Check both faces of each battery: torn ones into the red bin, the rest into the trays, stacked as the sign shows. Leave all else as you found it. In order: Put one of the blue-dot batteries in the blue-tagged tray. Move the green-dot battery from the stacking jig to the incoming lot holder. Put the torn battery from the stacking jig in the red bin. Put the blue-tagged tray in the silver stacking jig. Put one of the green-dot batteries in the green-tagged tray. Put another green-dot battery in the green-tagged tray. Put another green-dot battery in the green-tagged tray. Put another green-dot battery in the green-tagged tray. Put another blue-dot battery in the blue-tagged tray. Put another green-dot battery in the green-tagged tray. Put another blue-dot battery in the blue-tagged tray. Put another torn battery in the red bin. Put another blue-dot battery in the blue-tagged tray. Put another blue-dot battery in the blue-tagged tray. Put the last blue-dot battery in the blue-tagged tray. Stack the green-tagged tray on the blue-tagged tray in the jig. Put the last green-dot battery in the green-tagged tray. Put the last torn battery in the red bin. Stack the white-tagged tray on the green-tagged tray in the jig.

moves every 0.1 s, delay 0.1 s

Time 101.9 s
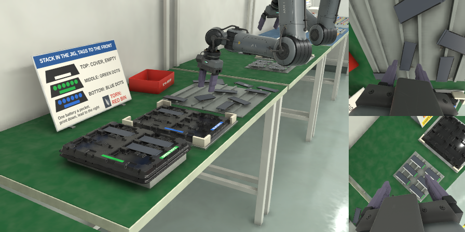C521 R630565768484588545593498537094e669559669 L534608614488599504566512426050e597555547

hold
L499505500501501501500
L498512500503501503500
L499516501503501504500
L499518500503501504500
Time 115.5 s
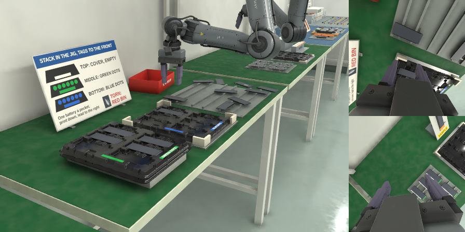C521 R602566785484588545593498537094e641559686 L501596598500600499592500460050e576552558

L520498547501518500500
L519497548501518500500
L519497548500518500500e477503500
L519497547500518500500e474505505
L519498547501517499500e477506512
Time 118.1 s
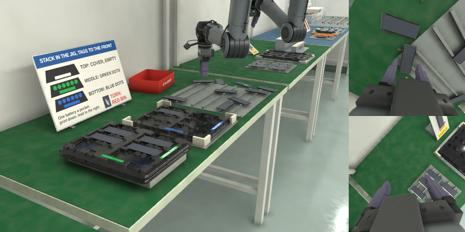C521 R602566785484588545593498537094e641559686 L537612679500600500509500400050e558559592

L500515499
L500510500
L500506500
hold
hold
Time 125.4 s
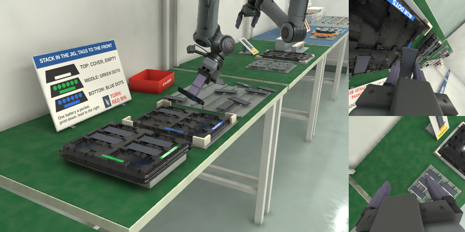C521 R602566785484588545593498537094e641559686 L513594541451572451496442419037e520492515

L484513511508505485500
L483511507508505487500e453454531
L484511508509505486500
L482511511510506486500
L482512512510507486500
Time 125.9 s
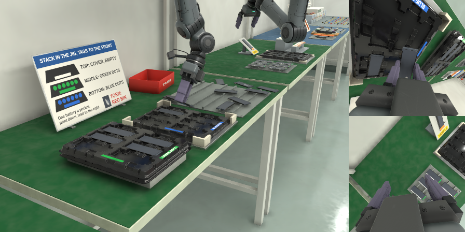C521 R602566785484588545593498537094e641559686 L505600546467588466476457413037e500475528

L483512512511507487500
L484512512511506487500
L484512512511506487500
L484511512511507488500
L485510511511507489500
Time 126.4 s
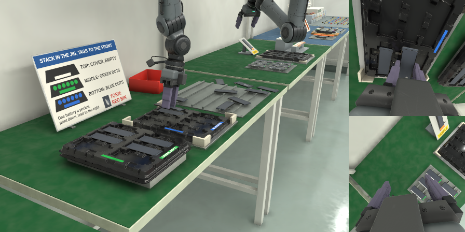C521 R602566785484588545593498537094e641559686 L495607553488599488457484411037e495467535

L489508508508505491500
L492505505506503494500
L496503503
L499501501501501499500
L501500500
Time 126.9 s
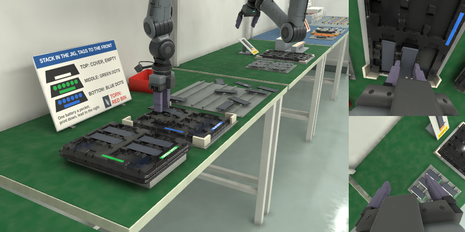C521 R602566785484588545593499537094e641559686 L490610556499600500449500414037e496468534

hold
hold
L500505500
L500509500
L500510500
L500509500
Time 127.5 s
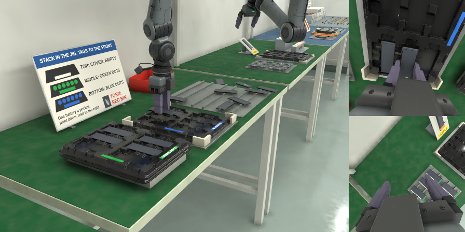C521 R602566785484588545593498537094e641559686 L490613556500600500449500414037e498473531

L500507500
L500506500
L500504499
L500502500500500500510
L500500500500500500507
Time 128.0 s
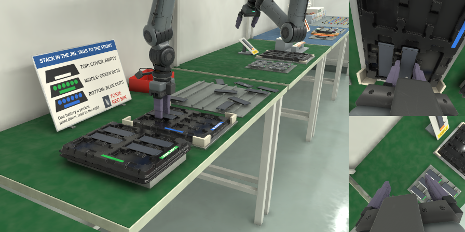C521 R602566785484588545593498537094e641559686 L490616556500600500449500414037e501477527

L500500500
L500500500
hold
hold
hold
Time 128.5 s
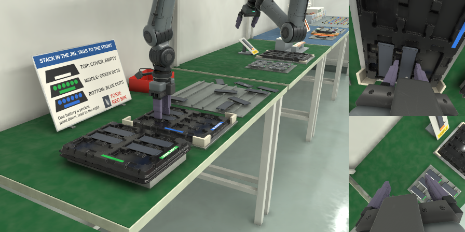C521 R602566785484588545593498537094e641559686 L490616556500600500449500414044e501477527

hold
L501491501
L503483502500498500506
L507484506500491500500
L514490509500485500500
L519495511500483499500
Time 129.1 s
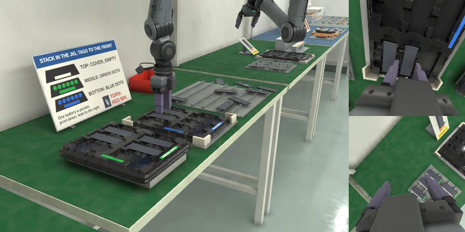C521 R602566785484588545593499537094e641559686 L493610558500600500457500410044e496469533

L519498512500482500500
L518498513500482500500
L519499513500482500500
L519499513500482500500
L519499512501482500500
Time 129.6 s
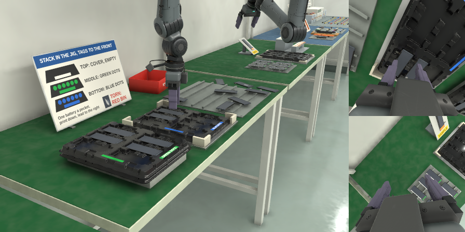C521 R602566785484588545593498537094e641559686 L503609565500600500491500400050e498472530

L518499512501482500500
L518499512500482500500
L519499513500482500500
L519499513500482500500
L518499512500482500500
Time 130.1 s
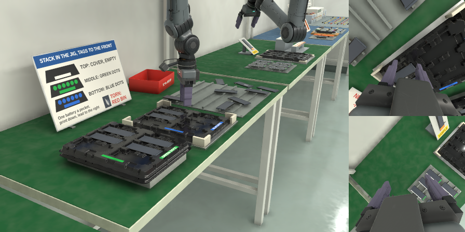C521 R602565785484588545593498537094e641559686 L514609571500600500526500403050e502478527

L518499512500482500500
L519499512500482499500
L519499512500482499500
L518499513500482500500
L518500513500482500500
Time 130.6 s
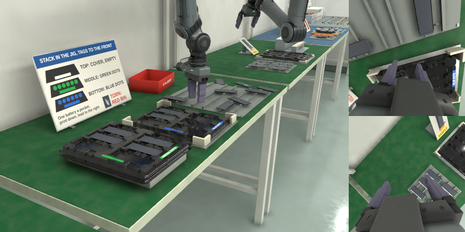C521 R602566785484588545593498537094e641559686 L523608577500600500555500416050e507485523

L519499512500482500500
L519499512500482500500
L519499512500482500500
L519499512500482500500
L518499512500482500500
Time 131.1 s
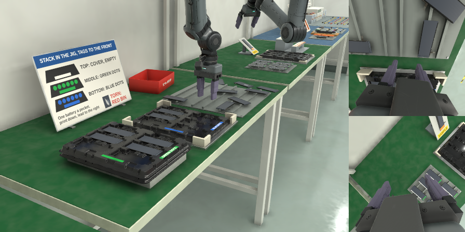C521 R602566785484588545593498537094e641559686 L534607584500600500581500441050e514496520

L518499513500481500500
L519499513500481500500
L519499512500482500500
L518499512500482500500
L518499512500482500500
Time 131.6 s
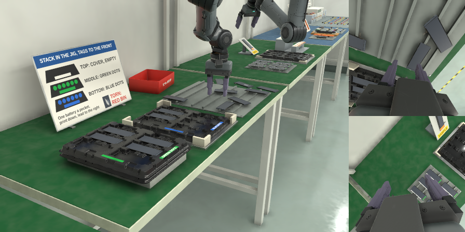C521 R602565785484588545593498537094e641559686 L545607592500600500597500476050e527512520

L519500513500482500500
L519500512500482499500
L519499512500482500500
L518499512500482500500
L519499512500482500500
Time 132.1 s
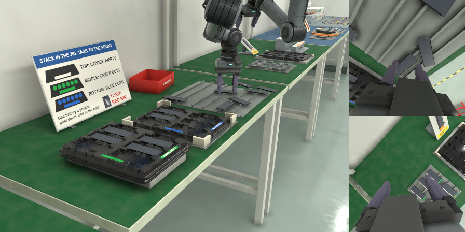C521 R602566785484588545593498537094e641559686 L556606599500600500599500512050e541523521

L519499512500482500500
L518499512500482500500
L517499512500483500500
L514499510500486500500e504510508
L509499506500490500500e503508506
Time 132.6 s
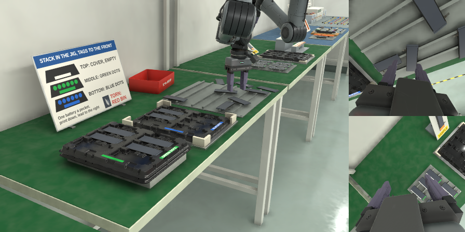C521 R602566785484588545593498537094e641559686 L566606605500600500590500544050e547530525

L506500503500495500500e500503503
L502500501500498500500e498501501
Le499500501
hold
L500500501
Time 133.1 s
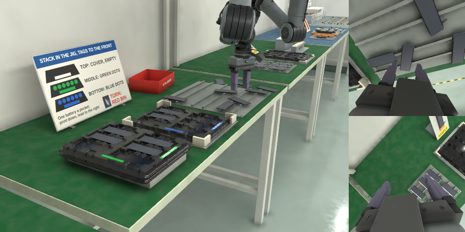C521 R602565785484588545593498537094e641559686 L568606606500600500586501551050e547531525

hold
hold
hold
L500509501500499500500
L499518503500497500500
L496522503500497500500
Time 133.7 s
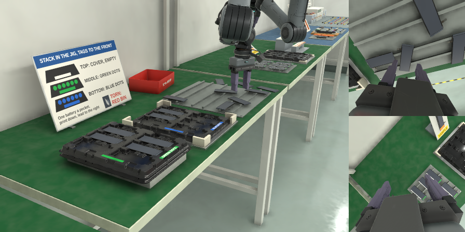C521 R603566785484588545593498537094e641559686 L568608607500600500586501552050e539532529

L498522502500497499500
L499518500
L500512500
L500506500
L500502500
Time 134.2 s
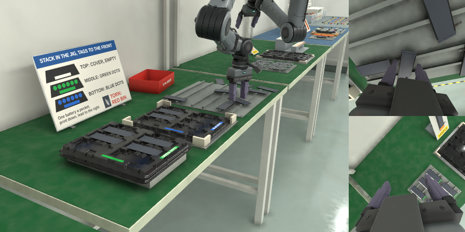C521 R602566785484588545593498537094e641559686 L567618608500600500584500555050e529532534

hold
L500500500500500500460
L500500500500500500460
L500500500500500500460
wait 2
L500500500500500500460
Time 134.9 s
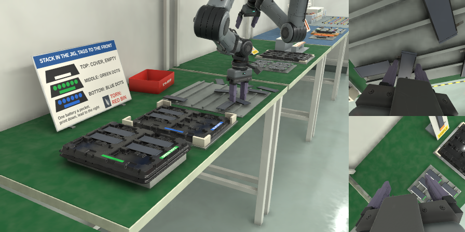C521 R602566785484588545593498537094e641559686 L567618608500600500584500555040e529532534

hold
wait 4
L500492500
L500484499500499500500
L498484494498498500500e535503487
L494486491497498500500e559507486
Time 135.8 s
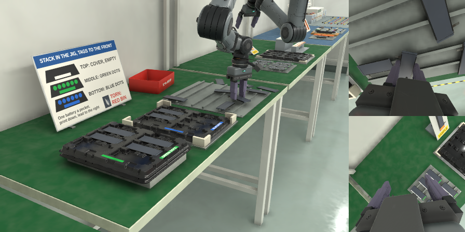C521 R602565785484588545593499537094e641559686 L567614607500600500583500555037e537532530

L492487489496497500500e581506487
L491489484495496501500e597499495
L488490476492494501500e604491504
L483491468490493501500e597485514
L480491464488492501500e579486524
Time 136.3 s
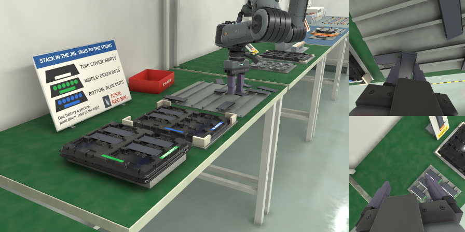C521 R602565785484588545593499537094e641559686 L561607597501599489578506562037e589530529

L476492461487491502500e559492531
L475492458486490502500
L474492456485490503500
L474492456485490503500
L473492456485490503500
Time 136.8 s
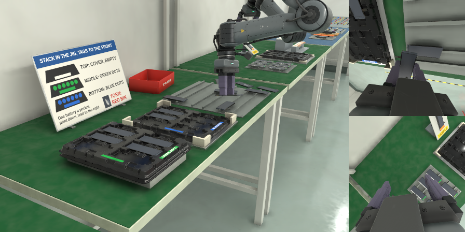C521 R602565785484588545593498537094e641559686 L550603577502594467567523571037e609528542

L474492457486490504500
L474492457486491505500e486508495
L474492456485491505500e482508491
L474492457485491505500e479507487
L475491458486492506500e477504484
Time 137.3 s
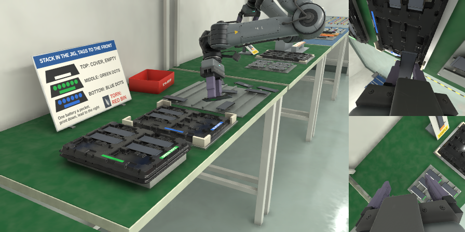C521 R602566785484588545593499537094e641559686 L534599549504581441549550571037e603533542

L475491458486493506500e475498478
L477492461487494506500
L482493470490495505500
L489495480493496503500
L495499490
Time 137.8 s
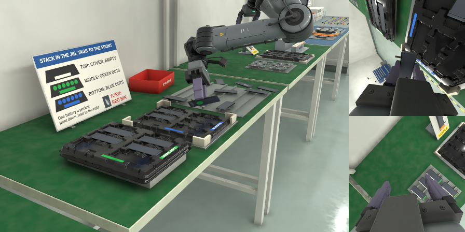C521 R602566785484588544593499537094e641559686 L522594530505566425535569563037e593532533

L498500496499500501500
hold
hold
L500500501
hold
L499500499500499501500
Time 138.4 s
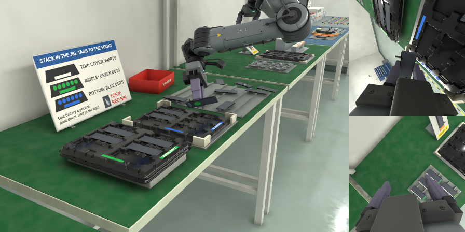C521 R602565785484588545593498537094e641559686 L521594527505564423533571562037e591531531

L497500496501497504500
L495501492502494507500
L493501488503491510500
L491502486504489513500
L490502486505488514500
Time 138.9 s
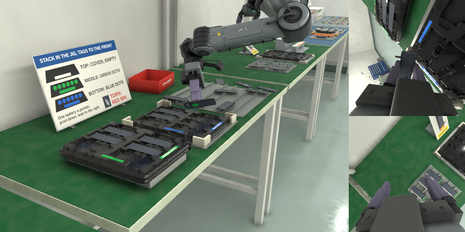C521 R602566785484588545593498537094e641559686 L518595523505568426517572567037e591530531

L490502486505487513500
L491502486504487513500
L491502486504488513500
L490501485504487512500
L490501485505487512500
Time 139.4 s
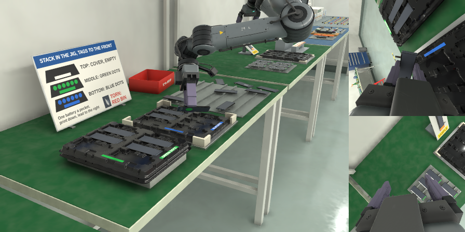C521 R602566785484588545593499537094e641559686 L513596515504575434481565573037e593532534

L490502486505487512500
L491502486504486511500
L491502486504486511500
L490501486504486511500
L491501485504485510500
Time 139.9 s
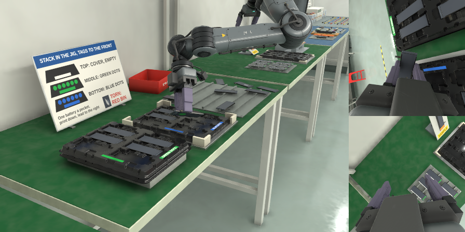C521 R602565785484588545593499537094e641559686 L507597507504582443449551569037e593540544

L490501486504486510500
L490502486504486510500
L490502485504485509500
L490501485504484509500
L490500486504484509500
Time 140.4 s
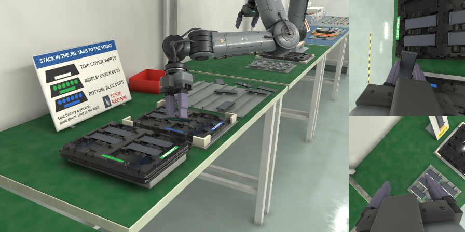C521 R602566785484588545593498537094e641559686 L502598499503587451423533554037e584548553

L491501486505485509500
L491501486505485508500
L490501486504484508500
L490501485504484508500
L490501485504484507500
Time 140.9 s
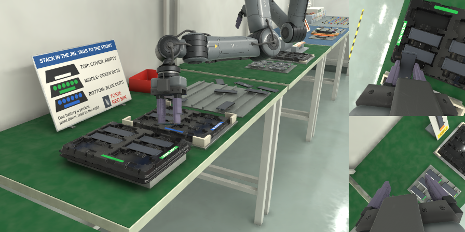C521 R602565785484588545593498537094e641559686 L497599492503591460407517532037e574553558

L490501486505483506500
L490501486505483506500
L490501486504483507500
L491501486504483506500
L491501485505483505500
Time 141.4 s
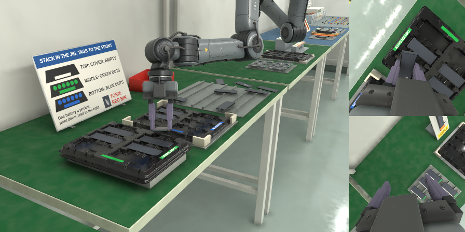C521 R602565785484588545593499537094e641559686 L491600483502595470400501498037e557553557

L490501485505484505500
L490501486504483505500
L491501486504483504500
L490501486505483504500
L490501486505483504500
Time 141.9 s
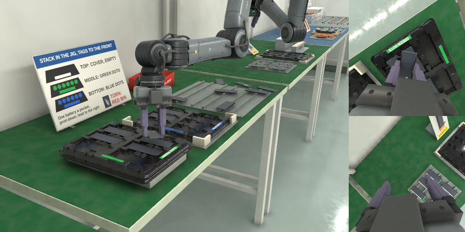C521 R602565785484588545593498537094e641559686 L486601475502598480406494465037e545549552

L490501486505483503500
L491501486505482503500
L491500485505482503500
L490500485505483502500
L490500486504483502500
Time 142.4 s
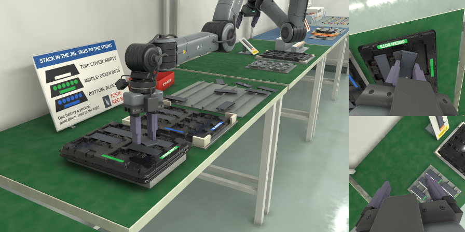C521 R602565785484588545593499537094e641559686 L481601468501599490422494438037e535543546

L490501486504482502500
L492501487505484501500
L493500489504488500500
L495500492502491500500
L498500497501495500500
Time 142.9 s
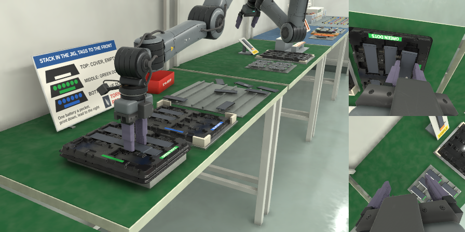C521 R602566785484588544593499537094e641559686 L475602460500600499446500416037e523529534

L500500499
hold
hold
hold
L500500500500499500500
hold
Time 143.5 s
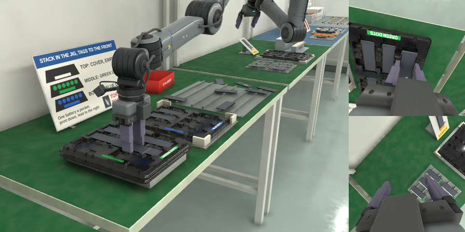C521 R602565785484588545593498537094e641559686 L475602460500600500448500414037e523528534

hold
L499505500
L500509501
L500509501
L500509500
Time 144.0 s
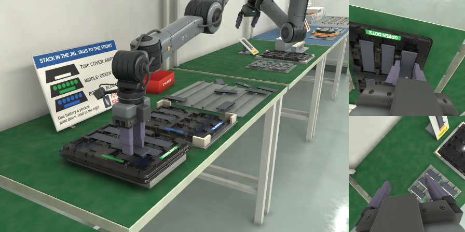C521 R602566785484588545593498537094e641559686 L475604460500600500449500414037e522527533

L500508499
L500506499
L500503500
L500501500500500500510
L500500500500500500507
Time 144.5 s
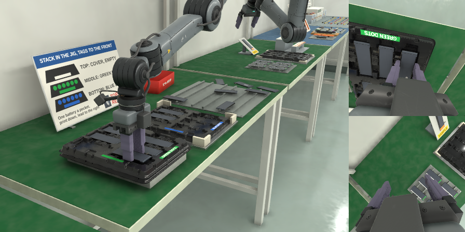C521 R602565785484588545593498537094e641559686 L475608460500600500449500414037e522525532

L500500499
hold
hold
hold
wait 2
L499492503
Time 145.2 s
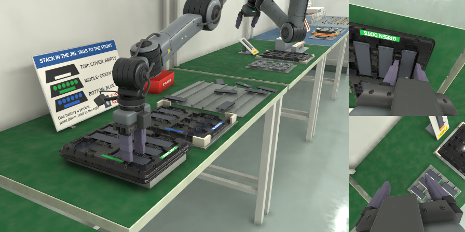C521 R602566785484588545593498537094e641559686 L475608459500600500449500414044e521524532

L499484508500501500506e510521514
L498486522500504500500
L498492538500507500500
L496497550500509501500
L495500554500510501500
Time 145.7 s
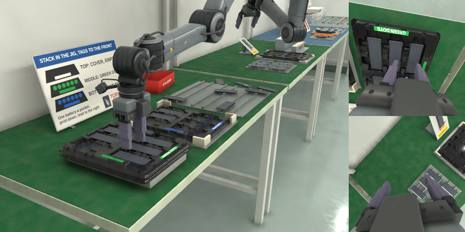C521 R602566785484588545593498537094e641559686 L474602469500600500444500417050e527537542

L495501555500510500500
L495501554500510500500
L496501554500510500500
L496501555500509500500
L495502554501509500500
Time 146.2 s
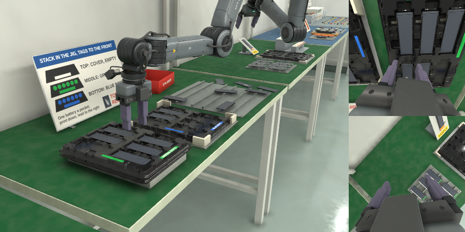C521 R602566785484588545593498537094e641559686 L472602502499600498428498430050e539553566

L495502554501510500500
L495501553500510500500
L496501553500509500500
L497501553500509500500
L497501553500509500500
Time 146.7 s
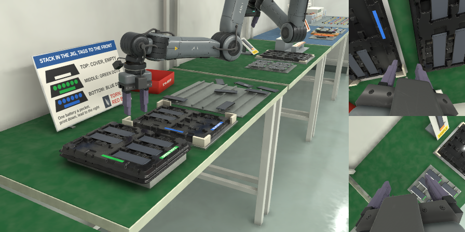C521 R602566785484588545593498537094e641559686 L470602532499600498417498444050e550558578

L500501553500509500500e517503517
L502501553500509500500
L506502553500508500500
L509502552500508500500
L512502551500508500500
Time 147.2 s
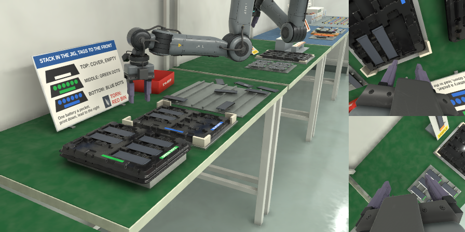C521 R602566785484588545593498537094e641559686 L471603562498600497409497459050e561559584

L515502551500507500500
L519503550501506500500
L522503548501506500500
L525502546500506500500
L527503545500505499500e521497492
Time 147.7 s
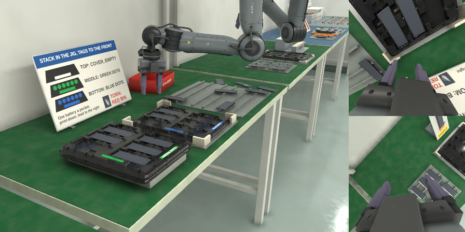C521 R602565785484588545593498537094e641559686 L482604589498600497404497471050e574558581

L529503544500504499500
L531502543500504500500
L532503542501504500500
L532503542501504500500
L531503543500504500500
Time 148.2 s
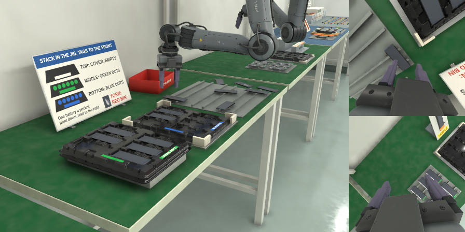C521 R602566785484588545593498537094e641559686 L499606614498600497402497479050e580555572

L531503542500503500500
L531503542500503500500
L532503542500504499500e485502497
L531502542501504499500
L531502543501504500500
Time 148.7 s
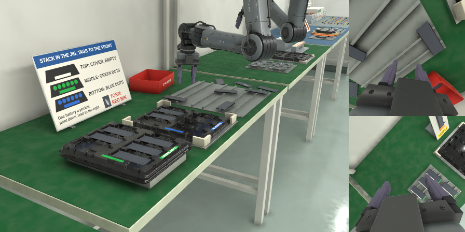C521 R602566785484588545593498537094e641559686 L518607637498600497401497486050e571556566

L531503543500504500500
L531503543500504500500e472505517
L531503543500504500500e471505522
L531503542500504500500e475504529
L532502542500504499500e483503535
